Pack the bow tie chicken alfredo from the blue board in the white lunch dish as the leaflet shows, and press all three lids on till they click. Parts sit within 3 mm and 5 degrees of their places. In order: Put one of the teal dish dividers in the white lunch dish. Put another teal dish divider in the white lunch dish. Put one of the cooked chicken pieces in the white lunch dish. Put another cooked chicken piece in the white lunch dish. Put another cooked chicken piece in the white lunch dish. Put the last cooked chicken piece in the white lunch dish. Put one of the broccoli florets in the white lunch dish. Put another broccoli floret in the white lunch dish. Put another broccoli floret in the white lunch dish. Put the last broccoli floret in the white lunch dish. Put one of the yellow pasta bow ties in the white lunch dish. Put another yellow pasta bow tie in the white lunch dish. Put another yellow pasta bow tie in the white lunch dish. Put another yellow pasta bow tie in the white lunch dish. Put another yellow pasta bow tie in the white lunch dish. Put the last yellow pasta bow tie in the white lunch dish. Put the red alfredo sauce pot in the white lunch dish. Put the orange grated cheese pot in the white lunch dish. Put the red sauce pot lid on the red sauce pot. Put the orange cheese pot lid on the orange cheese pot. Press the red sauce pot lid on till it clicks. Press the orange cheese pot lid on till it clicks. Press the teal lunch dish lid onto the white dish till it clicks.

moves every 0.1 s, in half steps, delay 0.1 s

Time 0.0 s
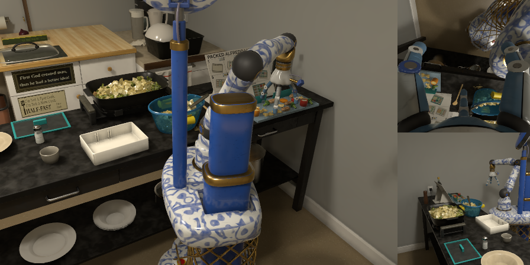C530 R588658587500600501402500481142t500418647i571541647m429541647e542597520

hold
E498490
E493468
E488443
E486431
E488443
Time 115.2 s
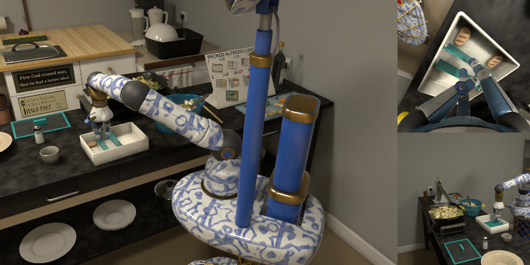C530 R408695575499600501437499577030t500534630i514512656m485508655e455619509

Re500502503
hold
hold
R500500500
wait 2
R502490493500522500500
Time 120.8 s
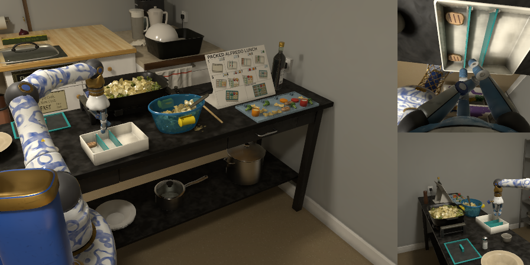C530 R404684576500600500599500511030t500534630i513513656m485508655e366619503

B504524477
B503520481
B502514487
B501509491
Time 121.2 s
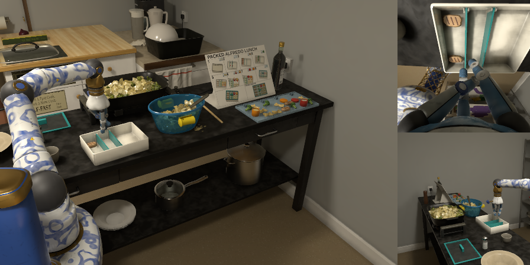C530 R404684576500600500600500506030t500534630i513513656m485508655e362619506

hold
hold
hold
hold
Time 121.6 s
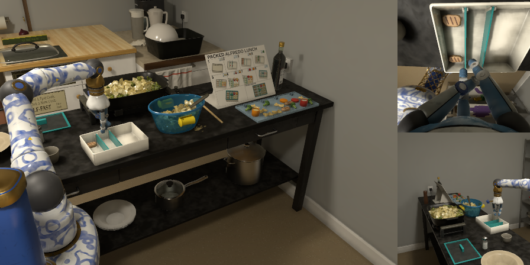C530 R404684576500600500600500505030t500534630i513513656m485508655e362619506

R495510479501520496500
R491518457503542493500
R484522446502558491500
R487522448500564490500e441520472
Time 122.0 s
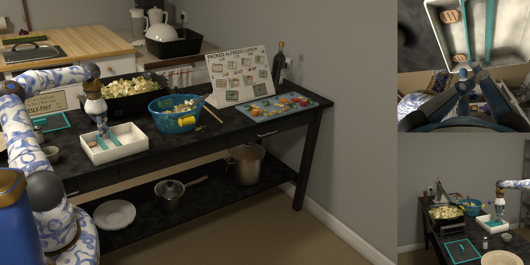C530 R403687569504600501598496479030t500534630i513513656m485508655e354619501

R487522452497566488500
R487520452495566487500
R489522451495566489500
R489522451495562489500
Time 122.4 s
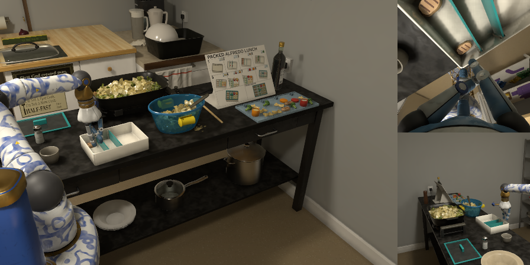C530 R401692558511599496576489436030t500534630i513513656m485508655e344624497

R489520457494548493500e469532488
R491514467495532495500
R496508482497516497500
hold
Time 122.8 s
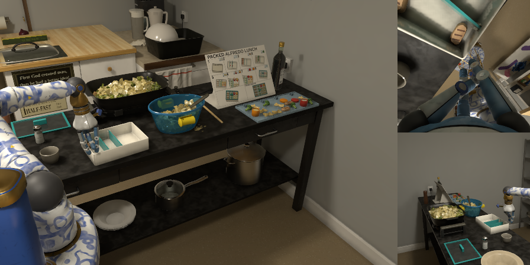C530 R399695551514599490557484419030t500534630i513513656m485508655e338629494

hold
hold
hold
R499500533495494507500
R498502568493490514500
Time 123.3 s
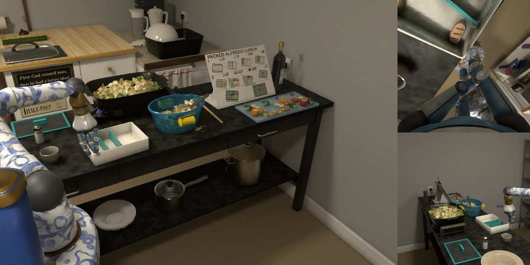C530 R399695551513599490557484419030t500534630i513513656m485508655e340629496

R499510590493490514500
R497522589494492510500e563532564
R496550558e537542545
R499572523e507540521
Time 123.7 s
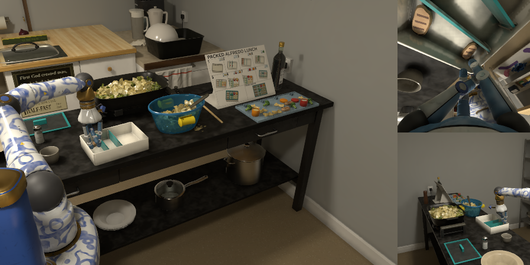C530 R398699569507598484563483424030t500534630i513513656m485508655e352635509

R501564504
R502544500
R502520498502498502500
R501506496502496500500
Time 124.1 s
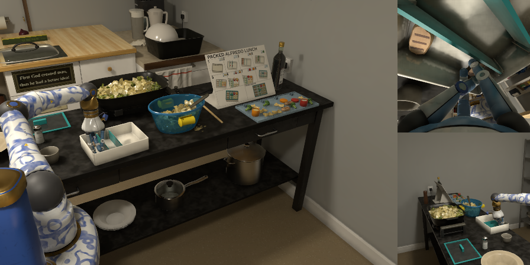C530 R398710570506599484563484424029t500534630i513513656m487508655e352639511

R503500495m497500501
R505500495
Rm497500501
R500494498
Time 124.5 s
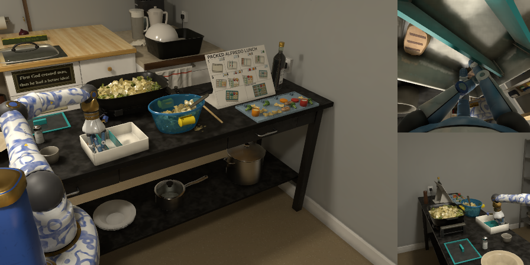C530 R399711569506599485565485425031t500534630i513513656m484508656e352639510

R497468503m501500500
R494440501
R499428484m500501500e497466484
R504436460m499501500e484464473
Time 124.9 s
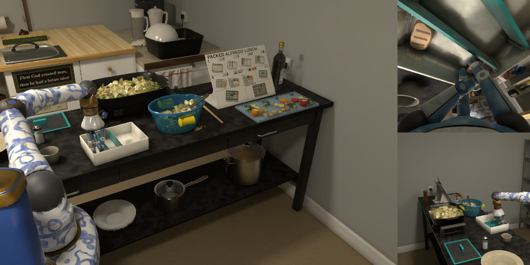C530 R398702569507599486565485425031t500534630i513513656m484508656e351634508

R507460431e469464460
R508484414m501499499e461468453
R508498423e467480462
R506500445e480488474
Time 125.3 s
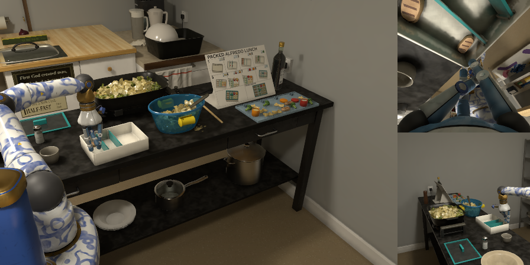C530 R400695553507599486565485425030t500534630i513513656m485508655e344627499

R504500472e491494488
R502500489498498500500e498500498
Re500502502
hold
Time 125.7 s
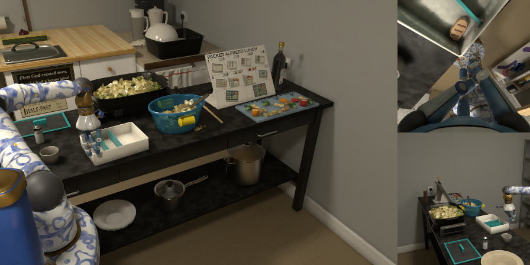C530 R401695549506599486565485426030t500534630i513513656m485508655e343626497

hold
hold
R513474520502490502500
R525448542505476503500
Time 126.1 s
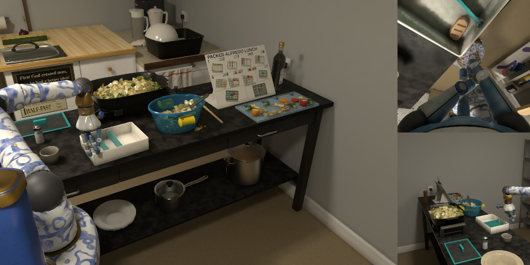C530 R401694551507599486567485427030t500534630i513513656m485508655e344625498

R536432553507462505500
R539428557510454506500
R539426559510450508500e562466519
R539426559510450508500e568470522
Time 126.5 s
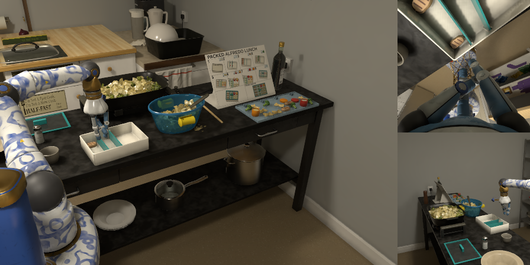C530 R409678563506600493587492451030t500534630i513513656m485507655e356618502

R539426559508452508500e575474523
R539428555508456508500e579480526
R532442544506468507500
R521460532503480505500
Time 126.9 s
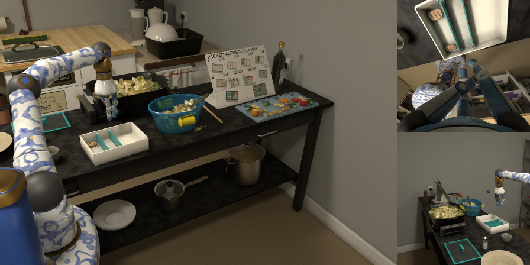C530 R417664574502600499598498480030t500534630i513513656m485508655e372614508

R510480516503490503500
hold
hold
hold
